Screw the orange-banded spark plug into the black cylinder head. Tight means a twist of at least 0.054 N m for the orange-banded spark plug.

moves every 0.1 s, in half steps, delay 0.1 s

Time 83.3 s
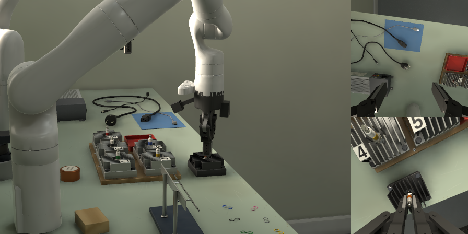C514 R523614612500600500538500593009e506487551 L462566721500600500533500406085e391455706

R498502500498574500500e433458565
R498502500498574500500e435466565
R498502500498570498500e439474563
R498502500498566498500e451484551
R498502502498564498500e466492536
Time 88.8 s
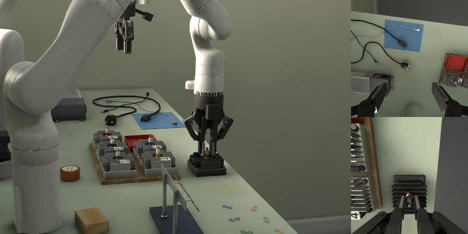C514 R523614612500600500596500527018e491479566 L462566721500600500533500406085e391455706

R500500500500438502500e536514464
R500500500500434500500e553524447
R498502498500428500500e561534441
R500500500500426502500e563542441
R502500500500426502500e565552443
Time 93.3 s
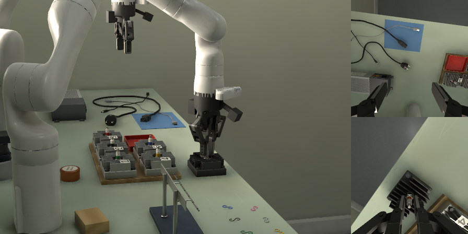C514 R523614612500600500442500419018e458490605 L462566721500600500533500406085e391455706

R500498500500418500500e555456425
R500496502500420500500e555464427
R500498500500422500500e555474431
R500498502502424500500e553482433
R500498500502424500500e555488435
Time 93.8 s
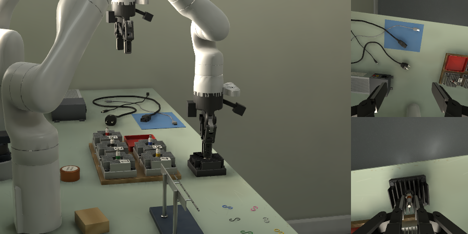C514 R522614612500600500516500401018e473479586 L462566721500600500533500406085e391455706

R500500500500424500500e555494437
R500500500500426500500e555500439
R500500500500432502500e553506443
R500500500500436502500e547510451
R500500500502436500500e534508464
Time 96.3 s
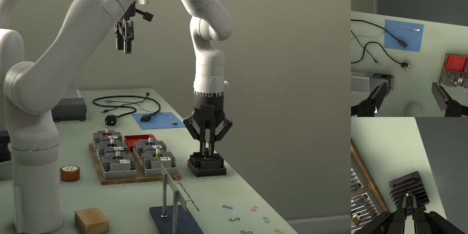C514 R522614612499600501597501477009e493479564 L462566721500600500533500406085e391455706

R500500500498568498500e445494561
R500500500498564500500e455498551
R500500500498564500500
R500500500498562498500
R500500500498562500500
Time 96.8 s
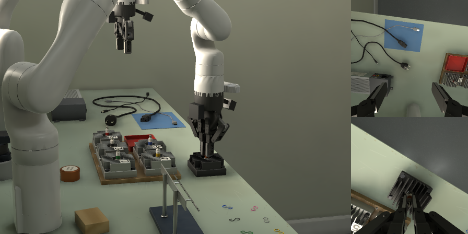C514 R522614612500600501563501423009e480478578 L462566721500600500533500406085e391455706

R500500500498562500500
R500500500498562500500
R500500500500562500500
R500500500500564498500
R500500500498566500500e468510538
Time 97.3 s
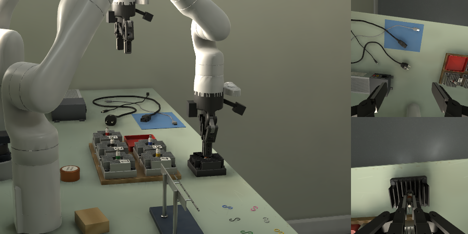C514 R522614612500600501508501400009e475478583 L462566721500600500533500406085e391455706

R500500498498570500500e453520559
R500500498498574500500e443528569
R500500498498578500500e441540575
R500500498498582500500e439550579
R500500500496576498500e445556575
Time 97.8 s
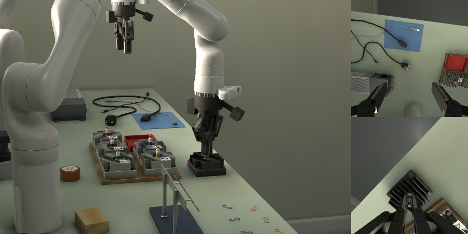C514 R522614612499600501440501420009e464484598 L462566721500600500533500406085e391455706

R500500500496544498500e467538546
Re488516516
hold
hold
R500500500500496500510
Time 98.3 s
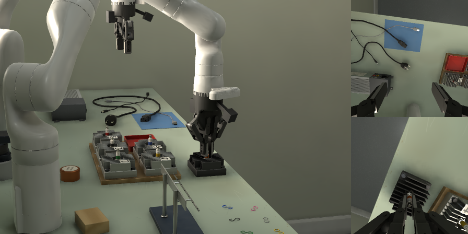C514 R522614612500600500420500440009e456492608 L462566721500600500533500406085e391455706

R500500500500490500509
R500500498500464500500e524474470
R500500498500438500500e545452439
R502498500500426500500e555450425
R498498502500426500500e555458427
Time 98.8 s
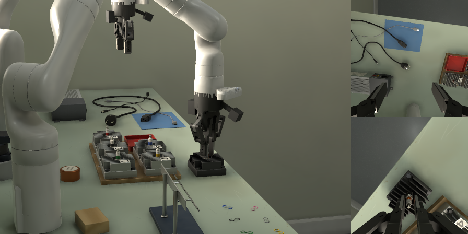C514 R522615612500600500445500416018e461486601 L462566721500600500533500406085e391455706

R500498500500428500500e553466429
R500498500500428500500e555474431
R500498500500432500500e551482435
R502498502502434500500e541490450
R500500502502436500500e528496468
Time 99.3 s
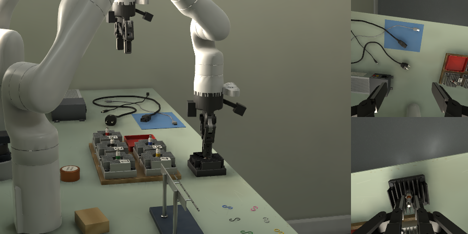C514 R522614612500600500511500401018e476478582 L462566721500600500533500406085e391455706

R500500500500438500500
R498500498500436500500
R500500498500436500500
R500500500500438500500
R500500502500438502500
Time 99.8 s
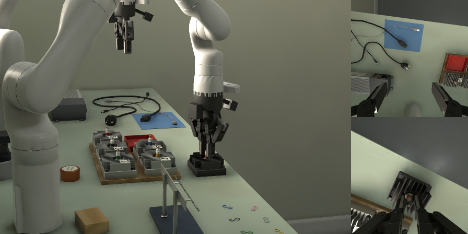C514 R522614612500600500567500426018e482477575 L462566721500600500533500406085e391455706

R500502500500436502500
R500500500500436500500
R500500500500436500500
R498500498500438502500
R500502498500438502500
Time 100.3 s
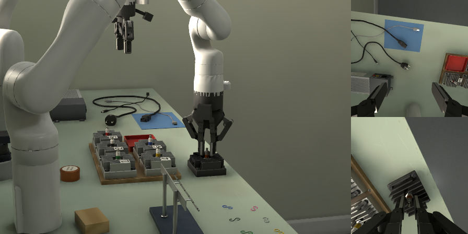C514 R523614612500600500598500478018e488478570 L462566721500600500533500406085e391455706

R500502500502436500500
R500502500500436500500e528508472
R498500500500438500500e542516460
R500500500500436502500e551522449
R500500498500432502500e559532445
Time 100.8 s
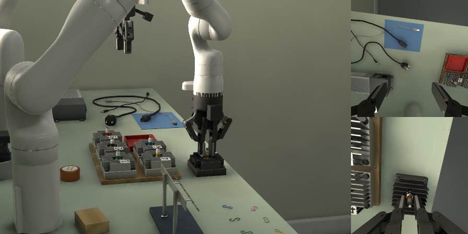C514 R522614612500600500589500545018e498482559 L462566721500600500533500406085e391455706

R500502500500430500500e565542441
R502500502500436500482e559546447
R502500500500466500500e536530470
R500500500500502500500e504504496
R498502502500540500500e470476528
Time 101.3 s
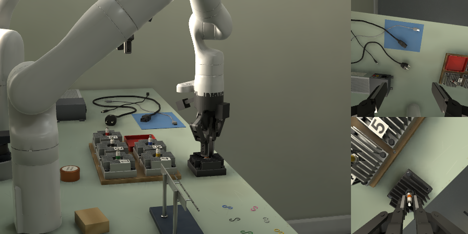C514 R523614612500600500563500578010e510490549 L462566721500600500533500406085e391455706

R498502500500568500500e445458551
R498502500500578500500e437458561
R498502500500578500500e437466563
R498502502500576500500e439474565
R498502502498572498500e441482563
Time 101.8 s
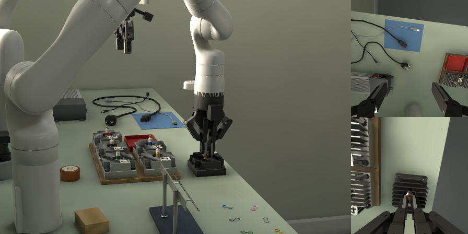C514 R523614612499600501599501516009e493479563 L462566721500600500533500406085e391455706

R500502502498568498500e447488559
R500502502498566500500e451494555
R500502502498564498500e461498544
R500502502498562498500e472500532
R502502502500564500500e478502524
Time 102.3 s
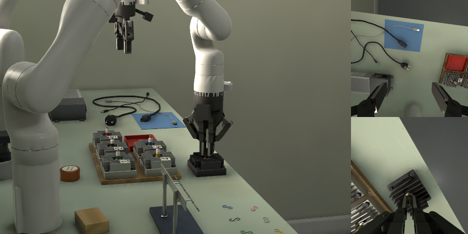C514 R522614612500600500592500460009e483478574 L462566721500600500533500406085e391455706

R502502502500564500500
R502502502500564498500
R502502502500564498500
R502502502500564500500
R502502500500564500500
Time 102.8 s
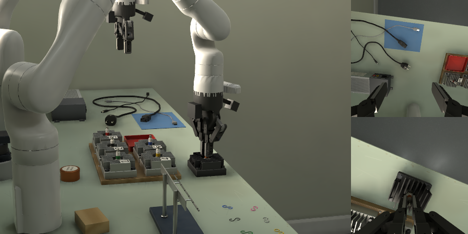C514 R522614612499600501551501414009e478478580 L462566721500600500533500406085e391455706

R502502500498564498500
R502502500498564498500e474508532
R502502500498566500500e463516546
R502502498498572500500e451524563
R502502498498578500500e445534571
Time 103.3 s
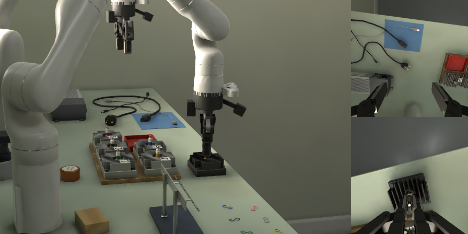C514 R522614612499600501482501402009e468481591 L462566721500600500533500406085e391455706

R502502498498580498500e443544577
R502502498498580498500e441554579
R502502498498574500500e449560573
R502502498498544500500e471540544
hold
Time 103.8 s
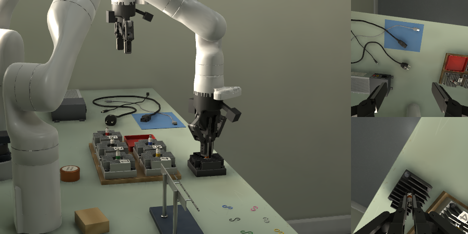C514 R522614612500600501428501431009e457491607 L462566721500600500533500406085e391455706

R500502500498502500500
hold
hold
R500502498500530500500e484528526
R500502498500558500500e469560552
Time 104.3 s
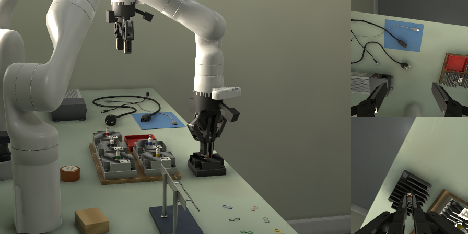C514 R522614612500600500424500435009e455493609 L462566721500600500533500406085e391455706

R500502500498568500500e465578560
R500502500498564500500e473580554
R500502500498538500500e484554532
R500502500500512500500e498520510
hold
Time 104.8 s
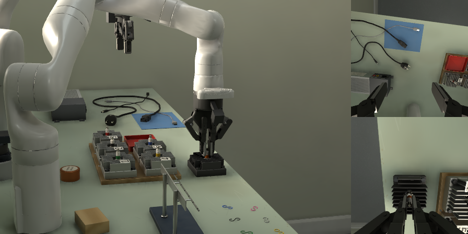C514 R522614612500600500402500478009e448510621 L462566721500600500533500406085e391455706

hold
R500502500500500500531
hold
hold
hold
hold
